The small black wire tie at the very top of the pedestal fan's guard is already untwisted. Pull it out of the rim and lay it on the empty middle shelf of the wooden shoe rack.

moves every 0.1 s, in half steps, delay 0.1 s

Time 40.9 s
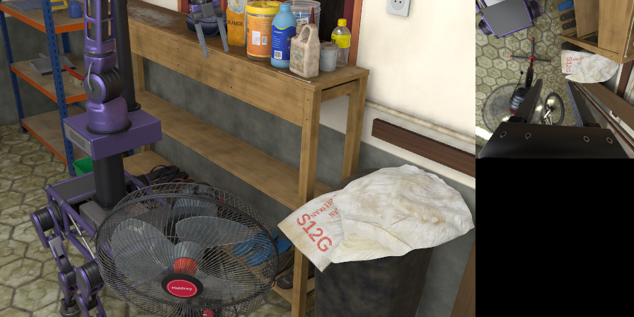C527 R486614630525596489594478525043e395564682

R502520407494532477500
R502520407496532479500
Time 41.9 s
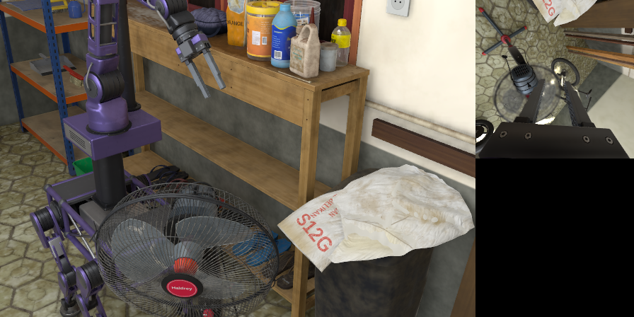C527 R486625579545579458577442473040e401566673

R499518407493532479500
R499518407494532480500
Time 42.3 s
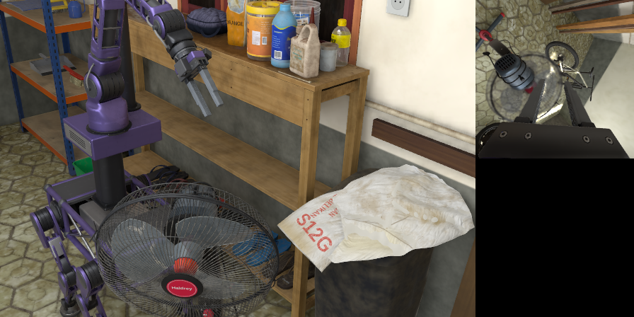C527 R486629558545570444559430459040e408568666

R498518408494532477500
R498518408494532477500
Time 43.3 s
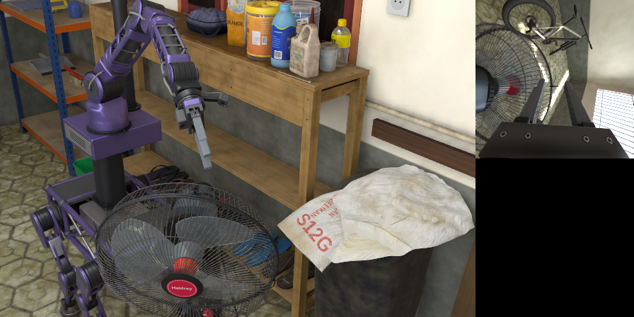C527 R484639509526549417498414449040e436590644

R501504479497508494500
hold
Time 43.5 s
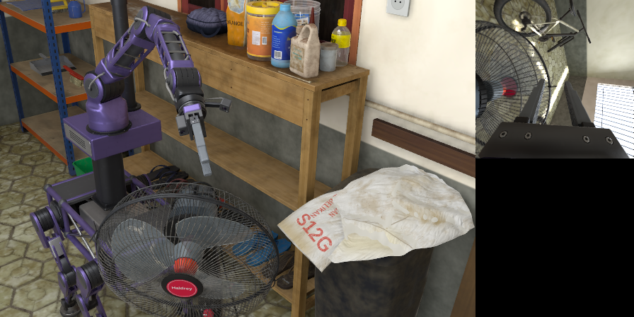C527 R484639505523547415493414450040e439595641

hold
hold
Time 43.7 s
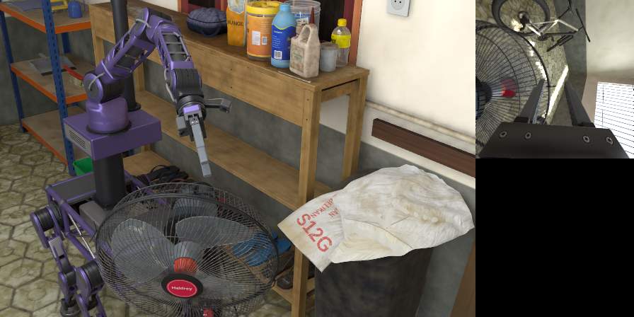C527 R484639505523547415493414450040e440596641

R501502499500500500470
R501506493
R504512484
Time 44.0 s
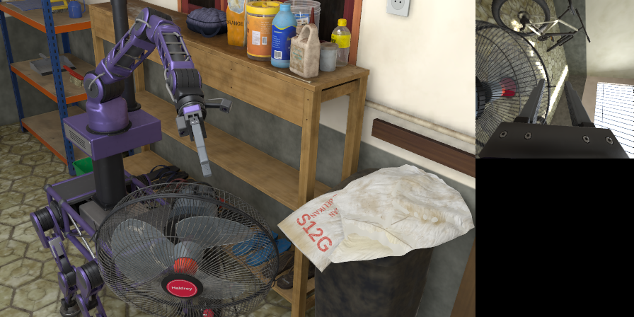C527 R484639505523547415493414450040e440596641

R507518476
R508524472501500499500
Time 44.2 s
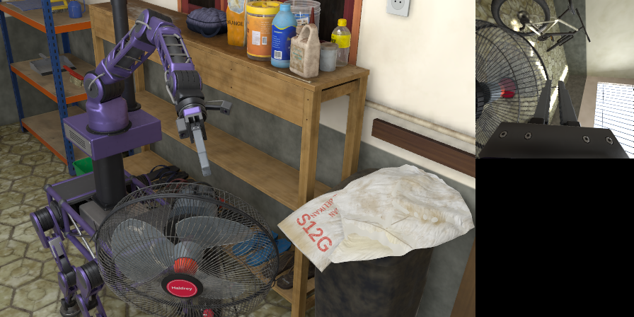C527 R484640504523547415493414450013e440597639

R505522472
R505516475499500499500
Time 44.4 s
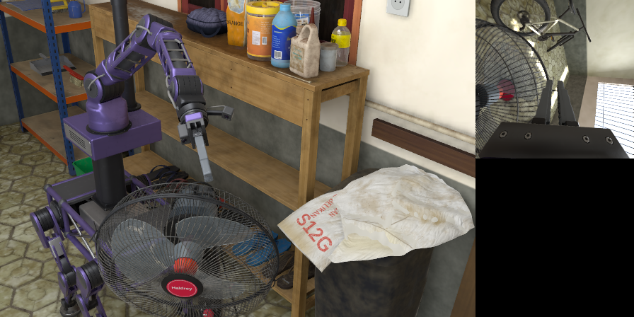C527 R485643500523547415492414450010e441600636

R507512482
R504508487
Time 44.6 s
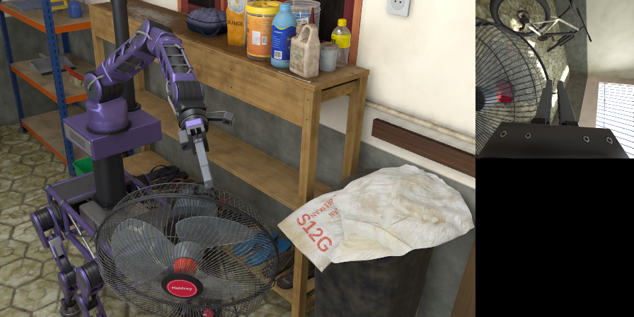C527 R485645497523547415492414450010e441603633

hold
R500502497
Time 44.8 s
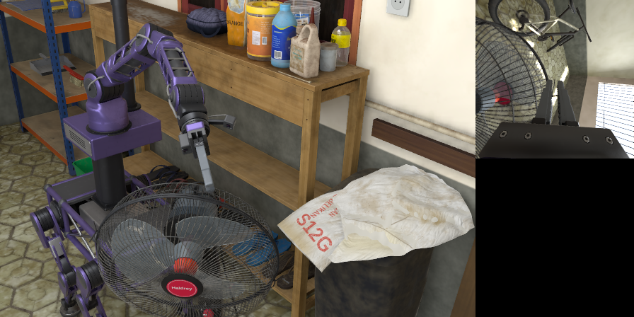C527 R486646496523547415492414450010e441605632

R501500499
hold
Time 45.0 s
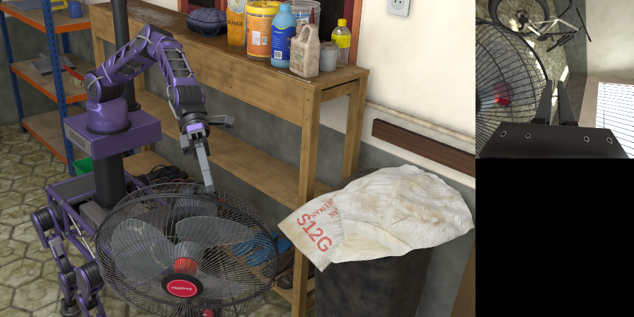C527 R486646495523547415492414450010e441605631

hold
hold
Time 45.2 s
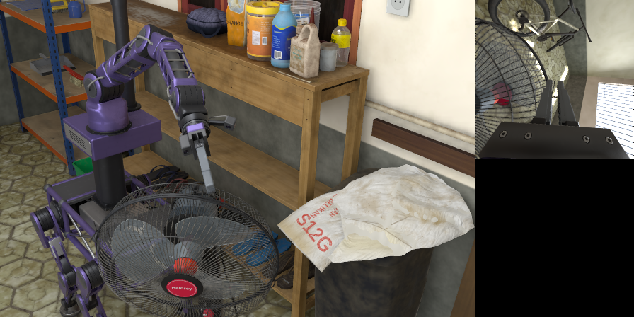C527 R486646495523547415492414450010e441606631

R501502496
R503504491
R503508489
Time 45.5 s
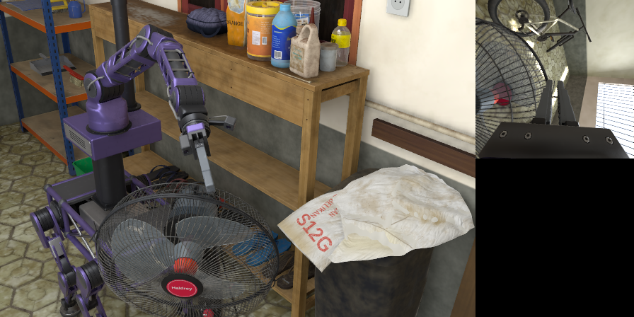C527 R486646495523547415492414450010e441606631

R504508487
R504504490
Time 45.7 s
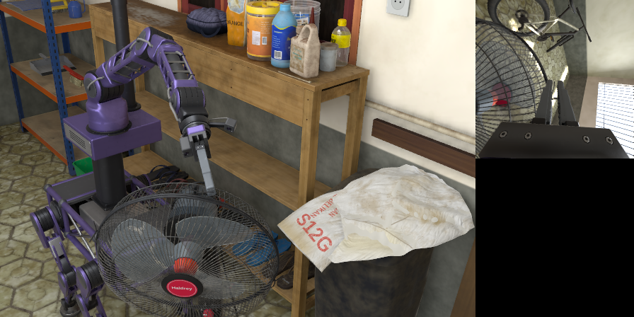C527 R487647494523547415492414450010e441608630

R503504491
hold
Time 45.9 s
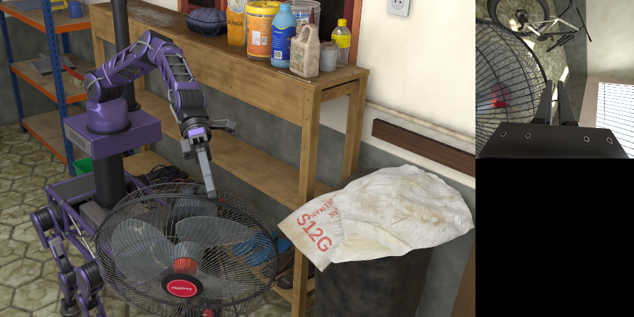C527 R487648492523547415492414450010e441609628

hold
R500498500500500500490
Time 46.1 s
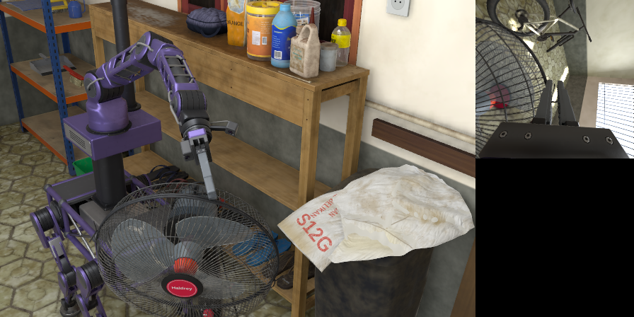C527 R487648492523547415492414450010e441610628

R500500500
hold
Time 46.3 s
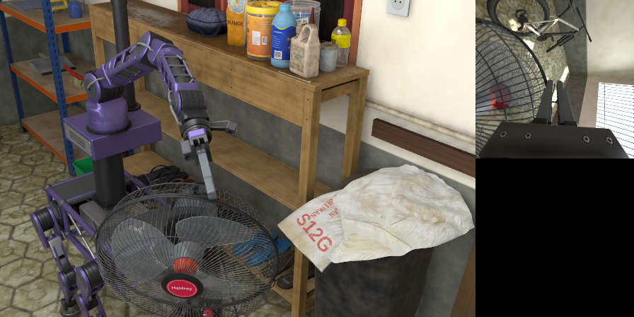C527 R487648492523547415492414450008e441610628

hold
R497492497
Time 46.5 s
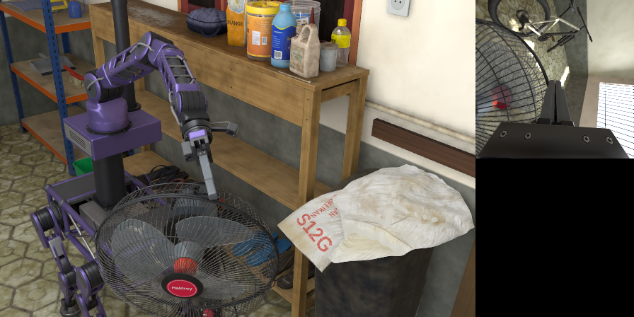C527 R488649492523547415491414450001e442610628

R496488496
R497484494
R496480493
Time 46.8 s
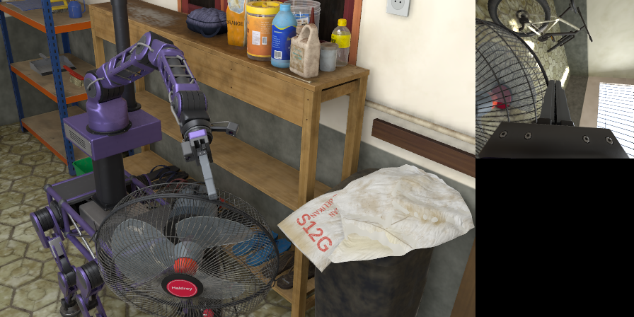C527 R488649492523548415491414449001e441610628

R496474493
R497470492
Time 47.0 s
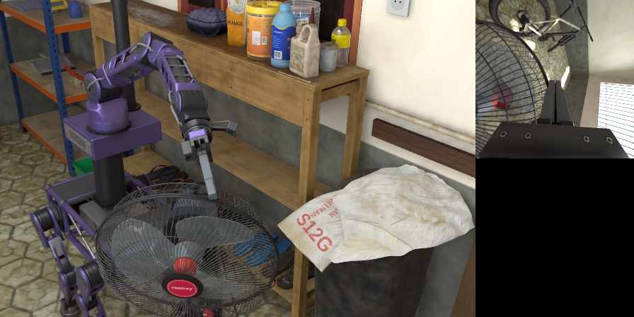C527 R488649492523548415491415449001e441610628

R497466492
R499480493499500501500
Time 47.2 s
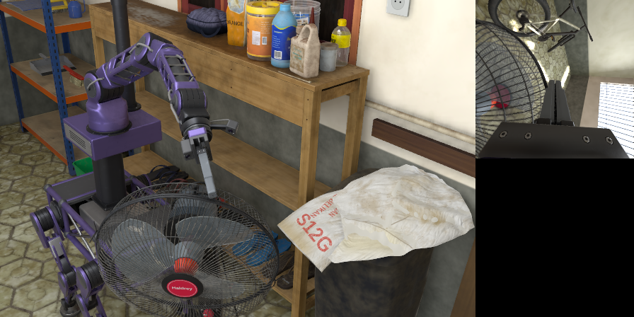C527 R487648492523548415491415449001e441610627

R500484494
R499482496
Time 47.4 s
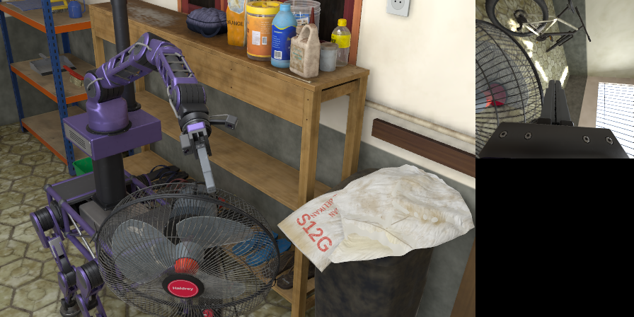C527 R487644491523547415491414450000e440610626

R499482496
hold
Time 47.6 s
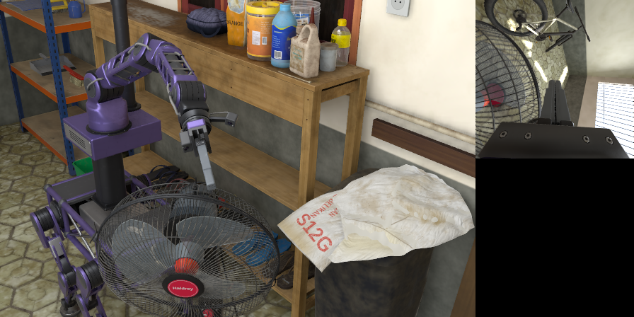C527 R487641490523547415491414450000e440611626

hold
R500500500
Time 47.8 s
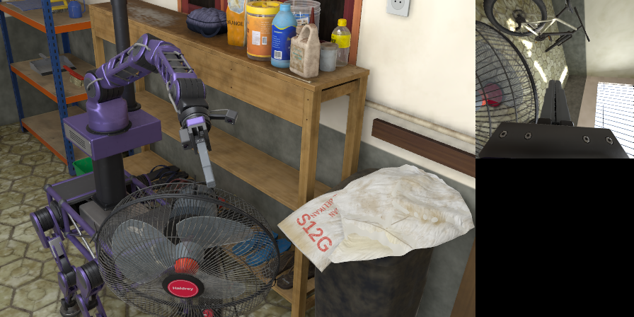C527 R487640490523547415491414450000e440611626

hold
R503498500
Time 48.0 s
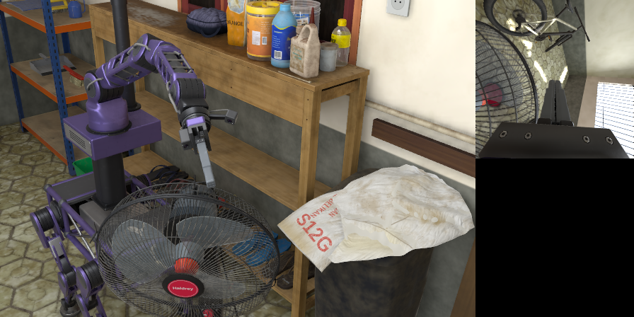C527 R487640490523547415491414450000e440611626

R509494503
R518488513503498500500
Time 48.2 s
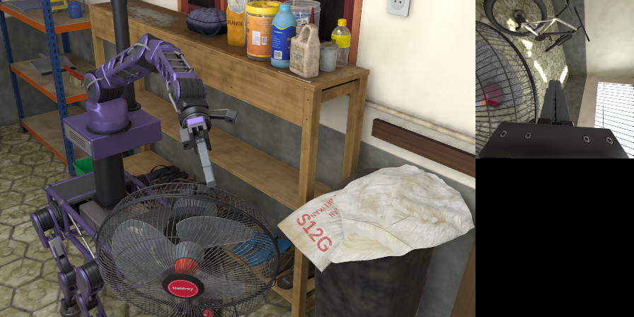C527 R487640490523547415491414450000e440611625

R545492534504496499500
R568500556508496497500
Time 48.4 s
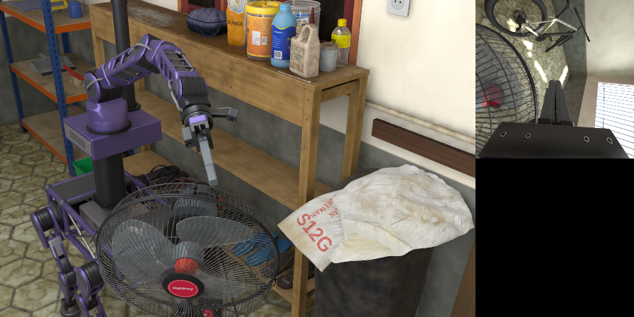C527 R488639490523547415491414450000e440611626

R580510573510494496500
R573516580511492497500
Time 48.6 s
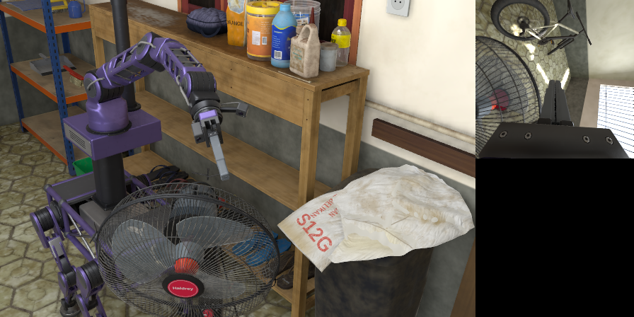C527 R494639495525549416492415448000e443610629

R560528587511492497500
R547540594513492496500
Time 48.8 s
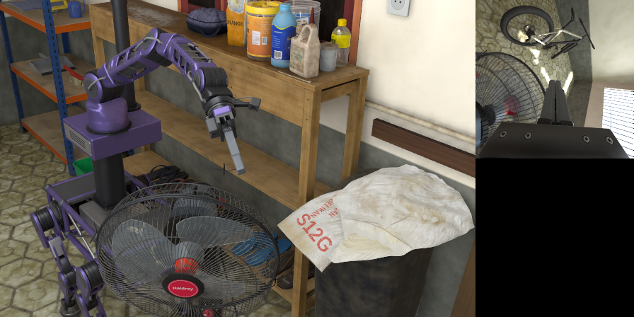C527 R504640505528552420492418444000e446608634

R535548599514492494500
R525554597516492496500
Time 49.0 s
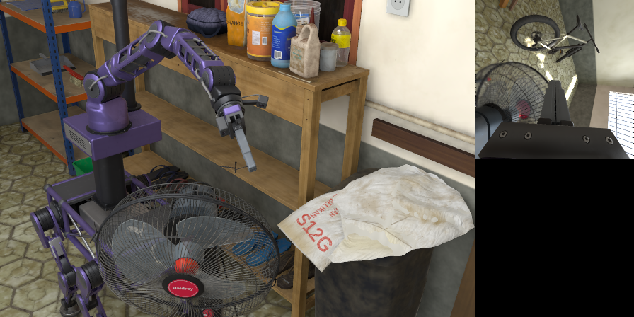C527 R509644513531555422492420441000e448603641

R518558596514490497500
R513558597514490497500
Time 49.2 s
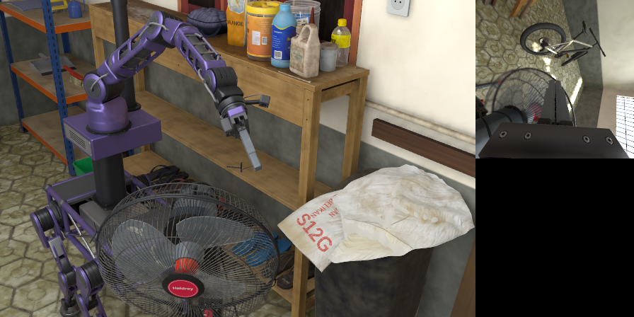C527 R513651526535559427493424435000e447598647

R512558599516492496500
R513560597516492496500
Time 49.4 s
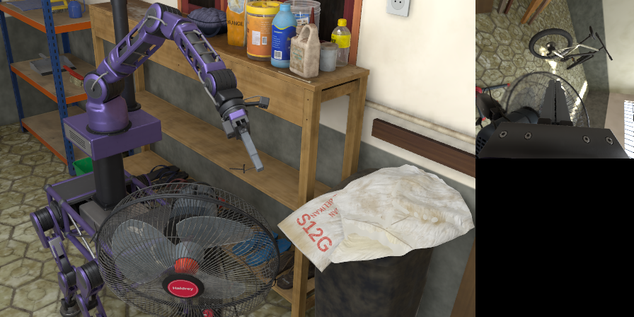C527 R514656534538561430494427432000e446593652

R512560596516490496500
R511558598514490497500
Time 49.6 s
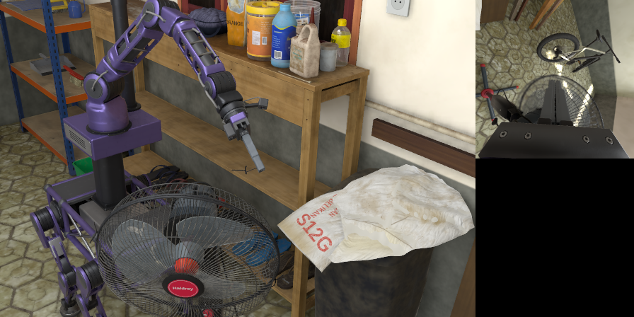C527 R516664547542565436495432427000e444590656

R511558598514492497500
R513560597516492496500
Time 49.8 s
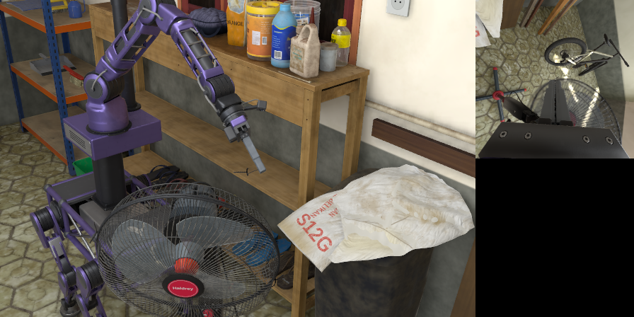C527 R517670558545567441497435424000e441587658

R512558596514490494500
R511558598514490494500
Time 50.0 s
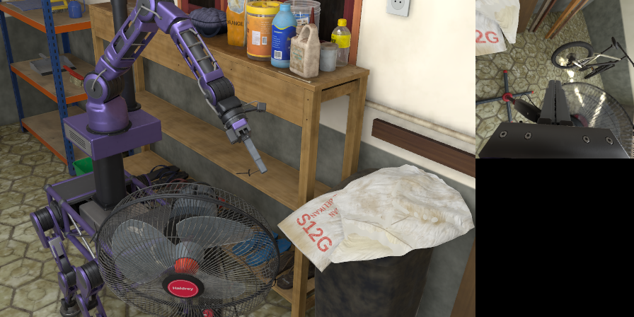C527 R519677569548570446498440420000e439585659

R512558599514492497500
R512558596514492497500
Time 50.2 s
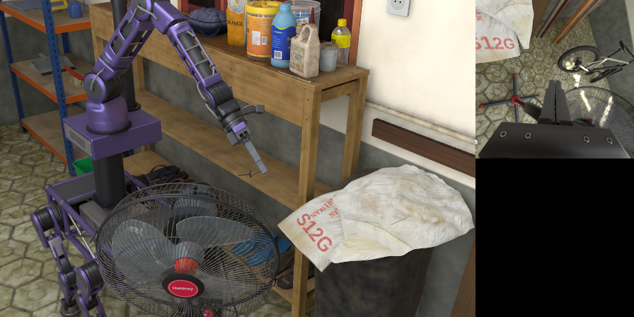C527 R520683580551571452500444417000e436583657

R512558599516490496500
R511558598516490496500
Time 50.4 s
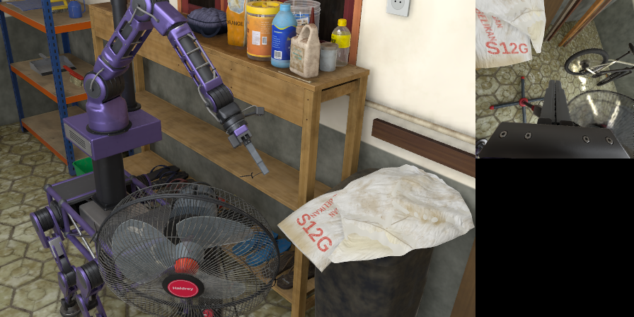C527 R521688588553572455501447415000e436583657

R512558599514490494500
R512558599514490494500
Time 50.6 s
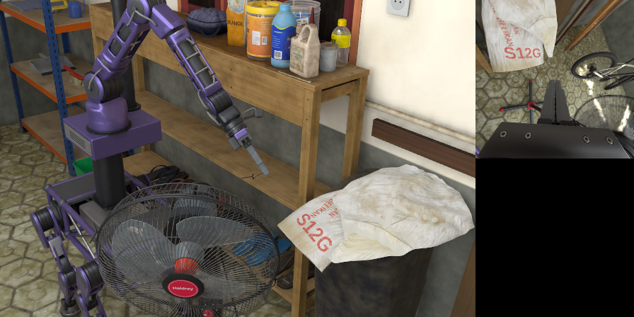C527 R522696601556574463504453412000e434584653

R511558598516492496500e513522476
R512558599514490497500
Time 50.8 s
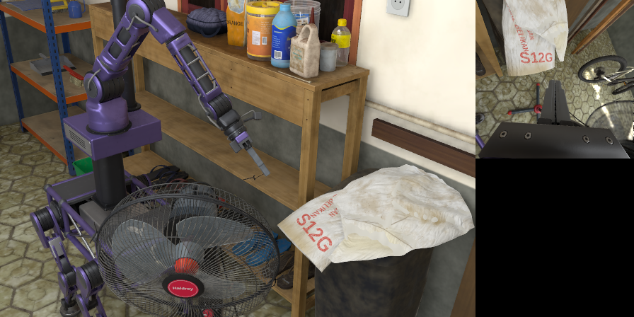C527 R523700610558574467505456410000e434586649

R512556599513490496500
R511556598514492494500
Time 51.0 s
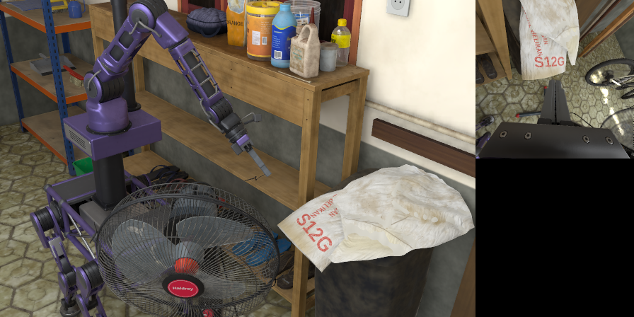C527 R525708623561575475509462408000e436588648

R512556599516492496500
R512556596516490496500
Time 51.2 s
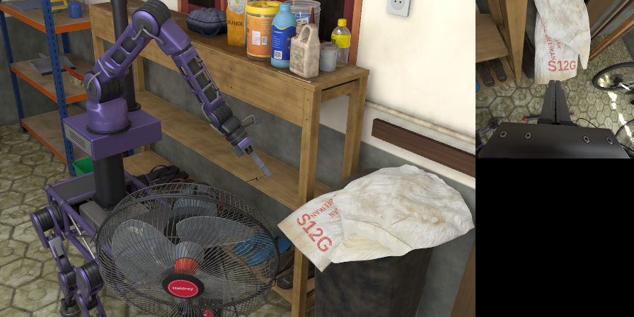C527 R526714634563575480511466406000e439592644

R515558599513490496500
R518558599513490496500
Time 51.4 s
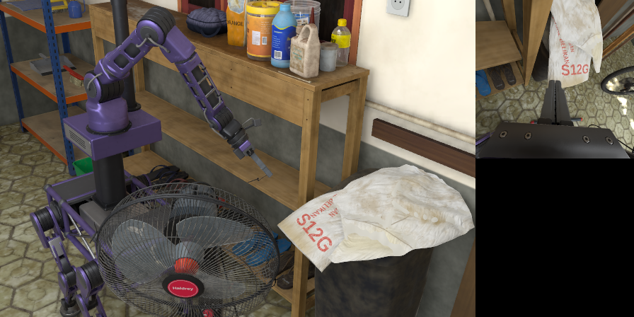C527 R528721645565575487513472405000e443597642

R522556600513490496500e547562493
R522556595513492496500e548564500
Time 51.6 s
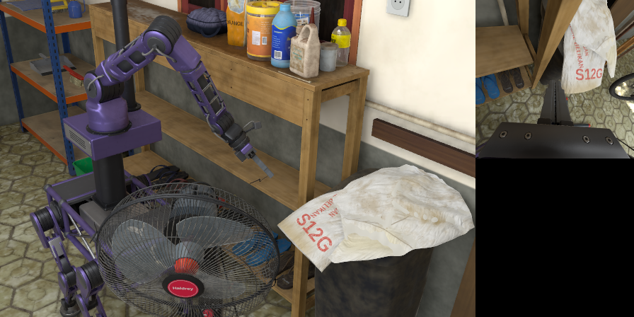C527 R529725653566574491516474405000e447604640

R526556599513492496500e548568505
R527554595513492496500e545572505
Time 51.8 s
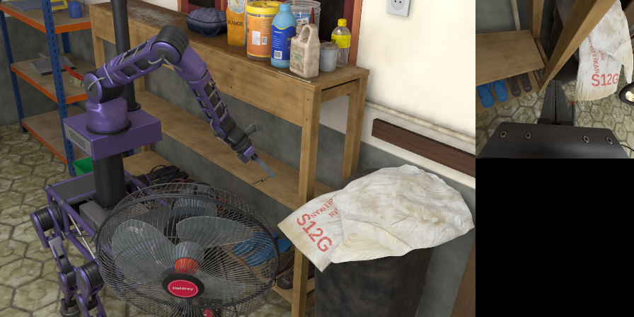C527 R532731664568574497519479404000e453611640

R533552595513492496500e545574514
R535554593513492496500
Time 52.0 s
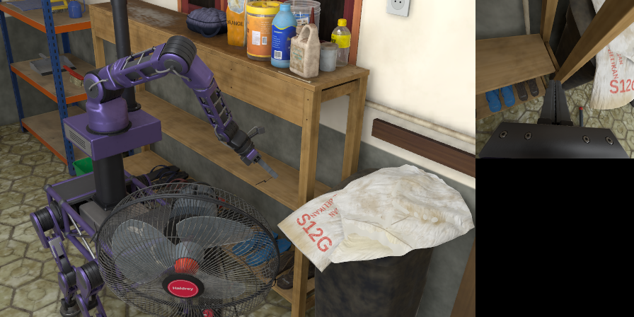C527 R536739677569572504522484404000e458619641

R535554593513492496500
R539552592511492497500
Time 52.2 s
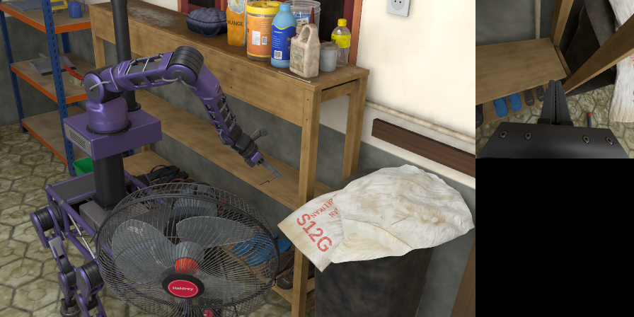C527 R540745687570571509524488404001e463627643

R542550589511494497500
R543550590510494496500
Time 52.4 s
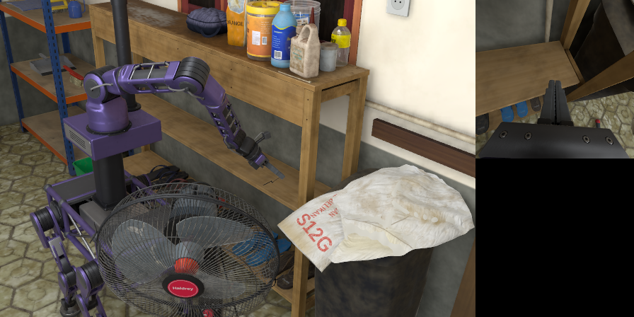C527 R544751697570570514527492404001e467636646

R544548583510494496500e527572546
R543544579508494497500
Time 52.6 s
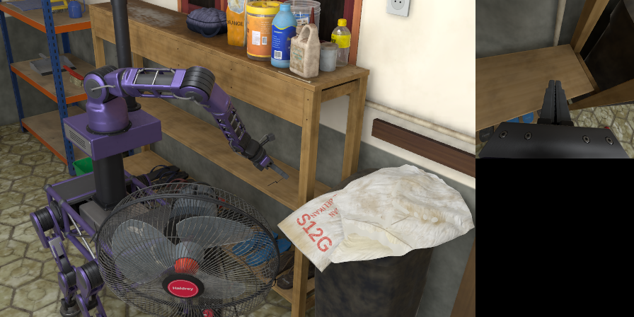C527 R549756707571568518529495404001e471644650

R531530556506496497500
R520518534504498499500
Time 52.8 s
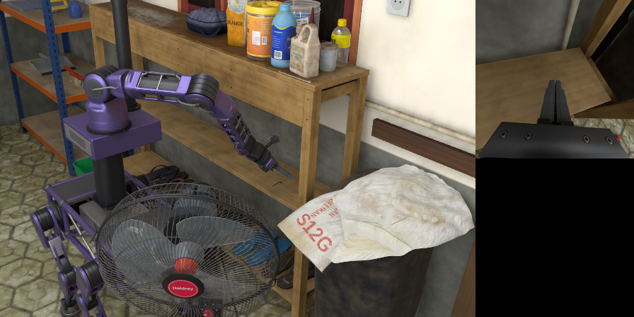C527 R554761716571567522531498405001e474652656

R509508514
R503502506501498499500
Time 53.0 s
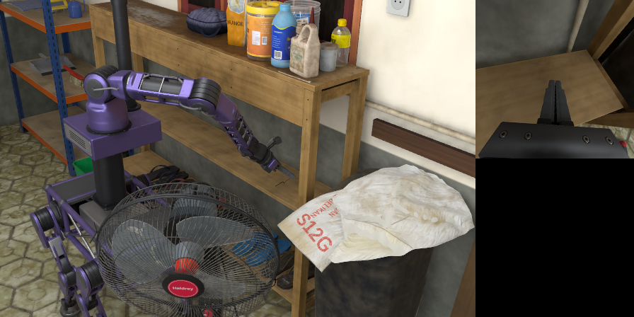C527 R556764720571566523531500405001e474655659

hold
R500500497500500500500
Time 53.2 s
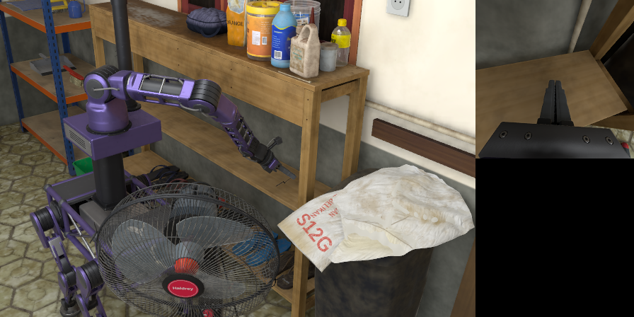C527 R556764720572566524532500405001e474656659

hold
hold
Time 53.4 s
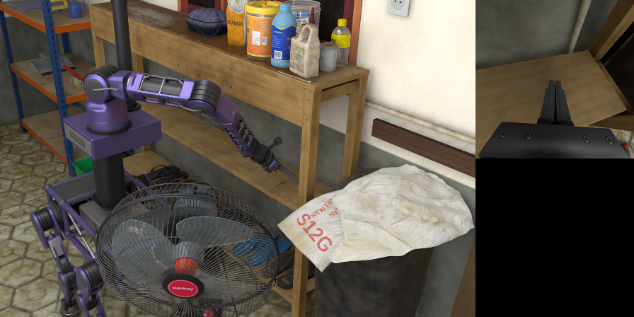C527 R556764720572566524532500405001e474656659

R503504503
R506508506
R509516508
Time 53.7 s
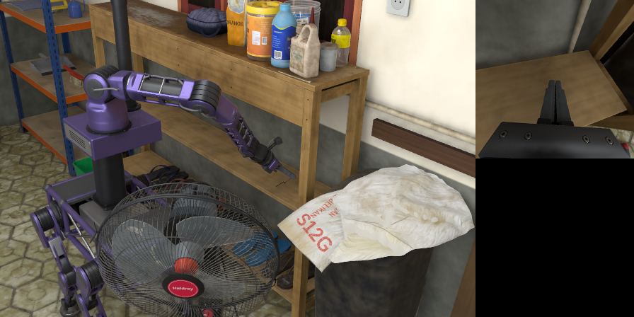C527 R557764720572566524532500405001e474657659

R513522510
R514526511
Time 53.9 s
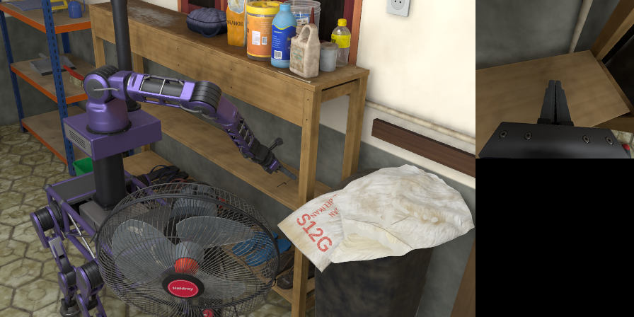C527 R558766721572566524532500405001e475658660

R510528510
R506524506
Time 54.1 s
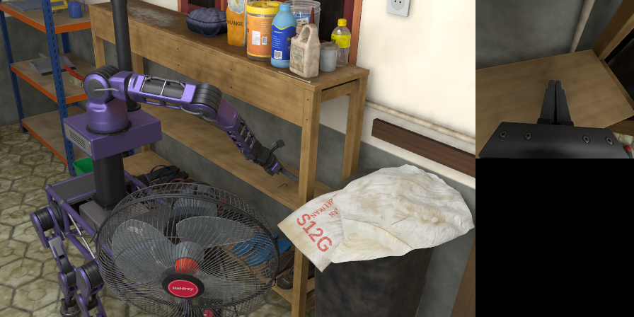C527 R559768722571566524532500405001e475661662

R501514501
R500506500
